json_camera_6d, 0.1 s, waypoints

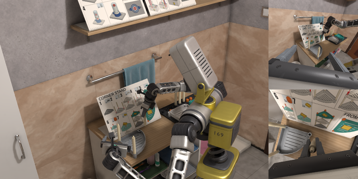R 62 161 1860, -25 78 57, 40 -45 80, 17. L -82 250 1407, 7 -24 97, 99 15 -3, 110. Base. Camera 1171, -6 -88 -47
{"right": {"position": [0.062, 0.161, 1.860], "rotation": [-0.881, -0.429, 0.200, 0.402, -0.454, 0.796], "gripper": 0.017}, "left": {"position": [-0.082, 0.250, 1.407], "rotation": [0.138, -0.958, -0.251, 0.988, 0.150, -0.030], "gripper": 0.110}, "base": [0.000, 0.000, 0.000]}

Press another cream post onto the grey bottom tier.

{"right": {"position": [0.048, 0.174, 1.845], "rotation": [-0.894, -0.414, 0.174, 0.370, -0.458, 0.808], "gripper": 0.000}, "left": {"position": [-0.082, 0.250, 1.407], "rotation": [0.140, -0.957, -0.254, 0.987, 0.155, -0.038], "gripper": 0.110}, "base": [0.000, 0.000, 0.000]}
